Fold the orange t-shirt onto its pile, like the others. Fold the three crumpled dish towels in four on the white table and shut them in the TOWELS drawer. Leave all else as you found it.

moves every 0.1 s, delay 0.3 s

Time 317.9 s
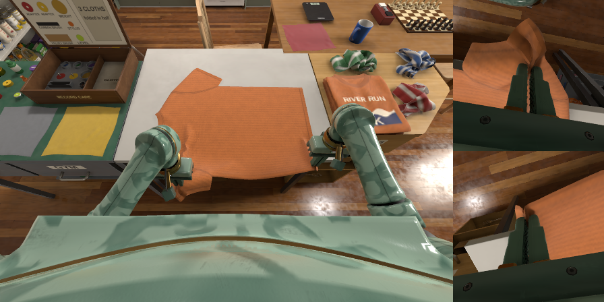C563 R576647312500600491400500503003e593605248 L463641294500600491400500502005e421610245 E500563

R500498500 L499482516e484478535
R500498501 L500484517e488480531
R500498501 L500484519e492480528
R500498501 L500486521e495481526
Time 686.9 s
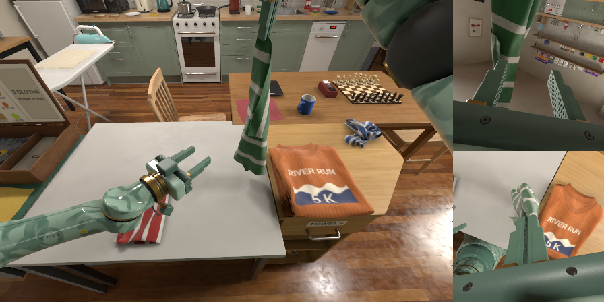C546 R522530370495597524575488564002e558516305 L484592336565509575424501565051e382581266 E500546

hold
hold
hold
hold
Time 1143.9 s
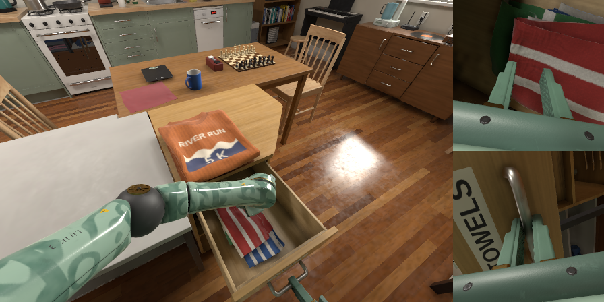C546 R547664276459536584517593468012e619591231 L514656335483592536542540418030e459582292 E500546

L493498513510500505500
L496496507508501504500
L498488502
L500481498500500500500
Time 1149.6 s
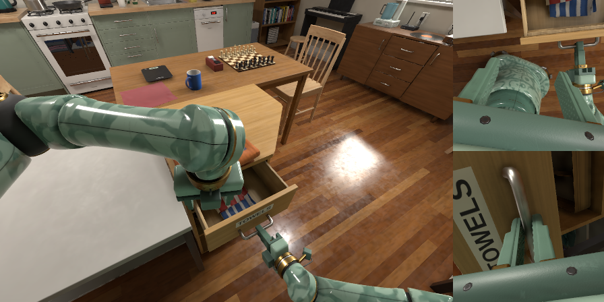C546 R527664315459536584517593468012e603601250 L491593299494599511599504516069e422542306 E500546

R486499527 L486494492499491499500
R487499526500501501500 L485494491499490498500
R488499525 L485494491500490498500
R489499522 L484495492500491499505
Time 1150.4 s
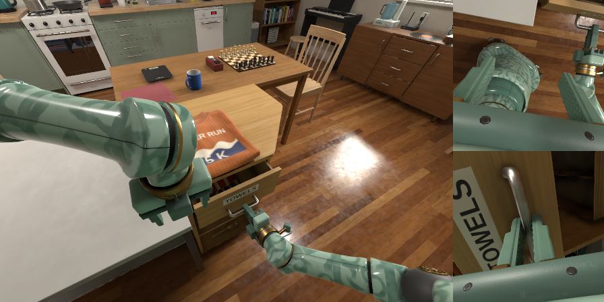C546 R517664335459536584517593468012e591603261 L478588292496599509591500542079e409534301 E500546

R494500512 L498499499500499500500
R495500511
R495500509
R497499507
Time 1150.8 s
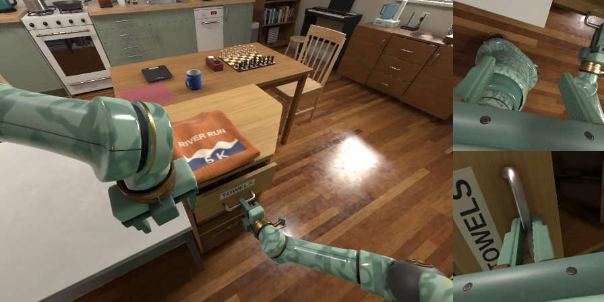C546 R514664340459536584517593468012e588603264 L473586290496600508587499550079e404532299 E500546

hold
R498499504
hold
hold
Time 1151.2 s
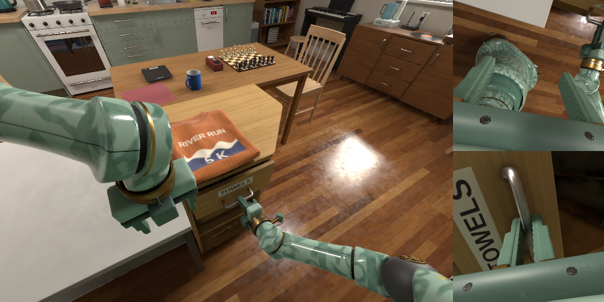C546 R513664343459536584517593468012e586603265 L473586289496600508587499550079e404532299 E500546

R498500505
R497500507 L499500500
R496500509
R496500509
R496500509
R496500508
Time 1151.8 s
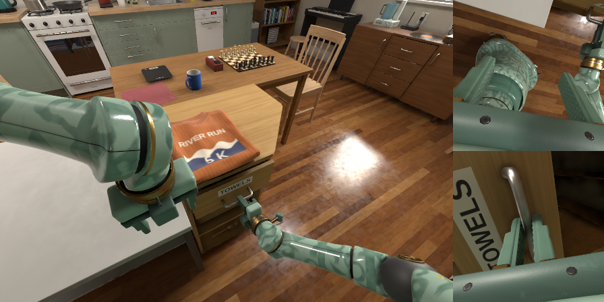C546 R513664344459536584517593468012e585603266 L473586289496600508587499550079e404532299 E500546

R496500508
R496500508
R496500507
R497500507
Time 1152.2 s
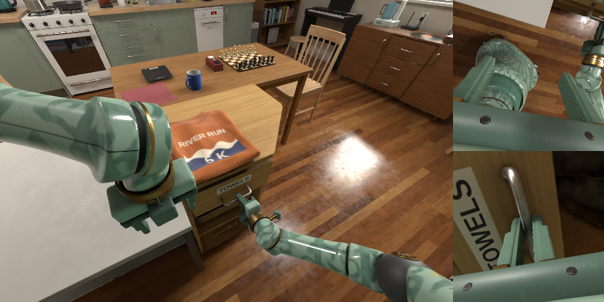C546 R511664346459536584517593469012e583603267 L473586289496600508587499550079e404532299 E500546

R497500507
R497500507
R497500506
R497500506
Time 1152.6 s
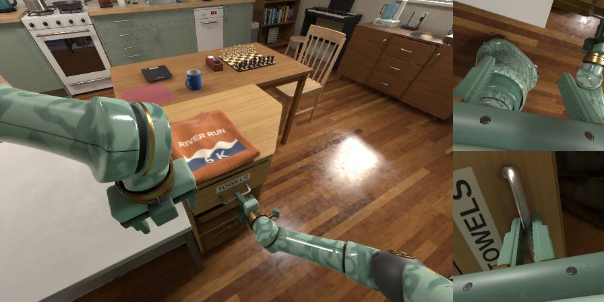C546 R511664347459536584517593469012e582603268 L473586289496600508587499550079e404532299 E500546

hold
R497500505
R497500506
R497499507
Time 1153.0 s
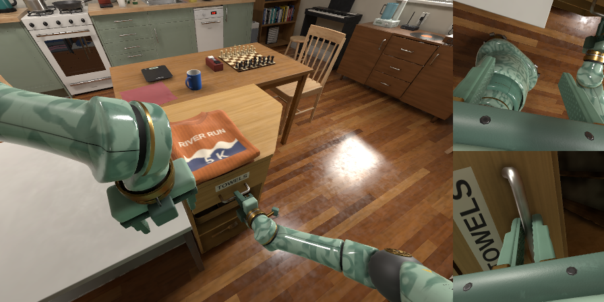C546 R510664349459536584517593469012e581603269 L473586289496600508587499550079e404532299 E500546

R496499508
hold
R500500501500500500500
hold
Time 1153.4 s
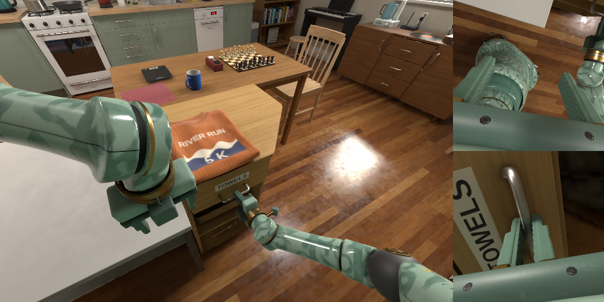C546 R510664349459536584517593468012e580603269 L473586290496600508587499550079e404532299 E500546

hold
R499500501
hold
hold
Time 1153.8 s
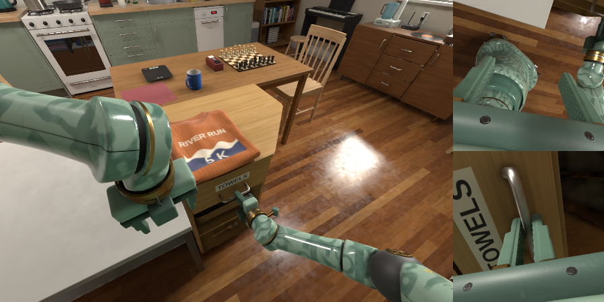C546 R510664348459536584517593468012e581603268 L473586289496600508587499550079e404532298 E500546

R500500500
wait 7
R500499500500500500512
hold
hold
R500500499
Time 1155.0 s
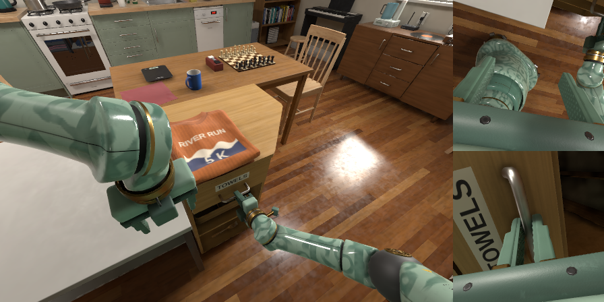C546 R510664349459536584517593468012e581603268 L473586289496600508587499550079e404532299 E500546

R500500499500500500510
hold
R500499499
R503497494500500501500
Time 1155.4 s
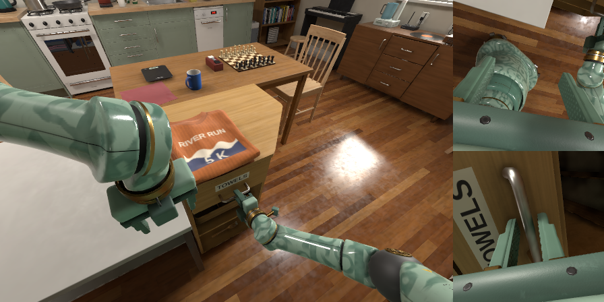C546 R510664349459536584517593468024e581603268 L473586289496600508587499550079e404532298 E500546

R506495488
R510492481
R513488476500500500508
R514486476497501499500
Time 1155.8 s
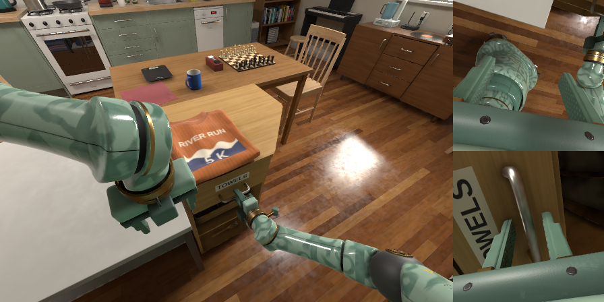C546 R511664348459536584517593468034e582603268 L473586289496600508587499550079e404532298 E500546

R515483478494502498508
R517481480492502498500
R520480482491501498507e530479501
R521480484490501497500e529476504
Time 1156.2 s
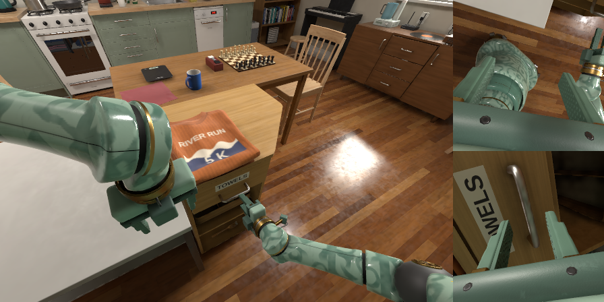C546 R515660338459538583517593466042e592602263 L473586289496600508587499550079e404532298 E500546

R522479485490501497506e528476503
R522479485490502497500e525477501
R522479487490502497504
R521479488489502498500
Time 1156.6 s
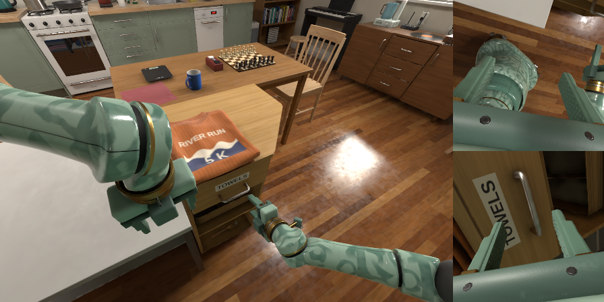C546 R524652331463550579519587454057e604594262 L473587289496600508587499550079e404532298 E500546

R522479489488503498504
R523479489488503497500
R523478490488503497504
R524478491488503497500
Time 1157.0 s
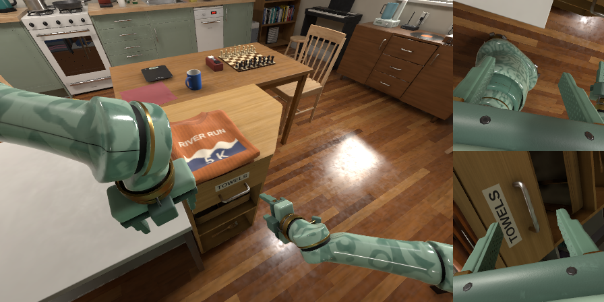C546 R533643324467563571521578441067e614584262 L473587289496600508587499550079e404532299 E500546

R524478493488503497504
R525478494489503497500
R525478494489503498500
R521482496490502498500
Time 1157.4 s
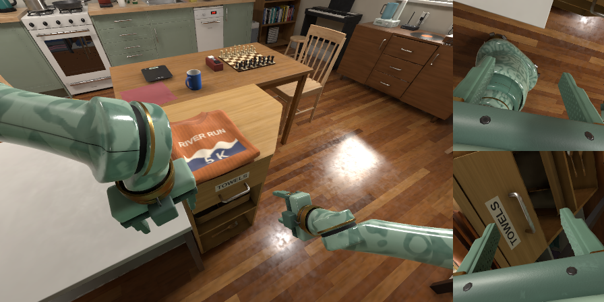C546 R543634320473575560521565427075e622573262 L473587289496600508587499550079e404532298 E500546

R515487498493502499500
R508492500496501499500
hold
hold
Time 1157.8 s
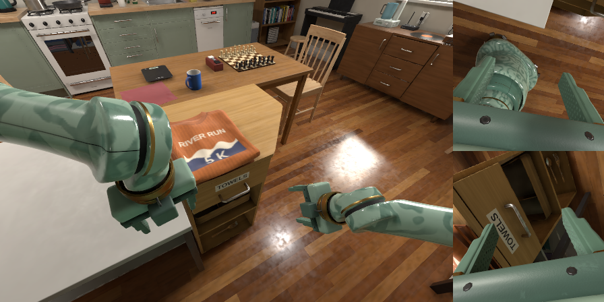C546 R552626317478585548520553417079e628562260 L473587289496600508587499550079e404532299 E500546

hold
hold
hold
hold
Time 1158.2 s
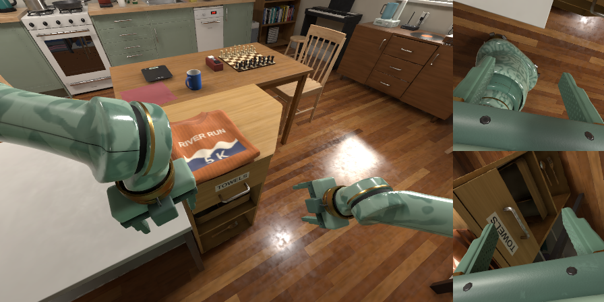C546 R554624317479587545520549415079e628560259 L473587289496600508587499550079e404532298 E500546

hold
hold
hold
hold
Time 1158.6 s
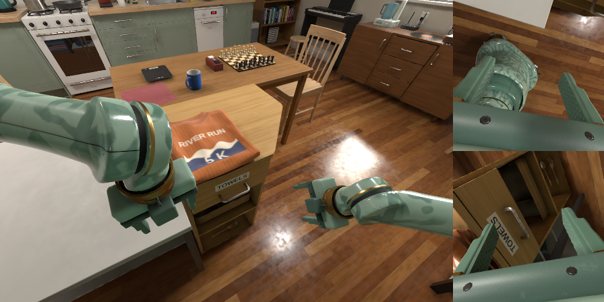C546 R554624317479586545520549415079e628560259 L473587289496600508587499550079e404532298 E500546

hold
hold
hold
hold
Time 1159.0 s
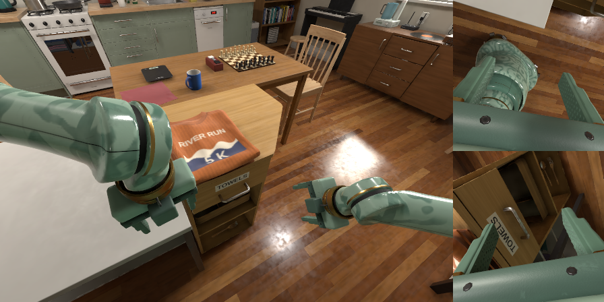C546 R554624317479586545520549415079e628560259 L473587289496600508587499550079e404532298 E500546

done
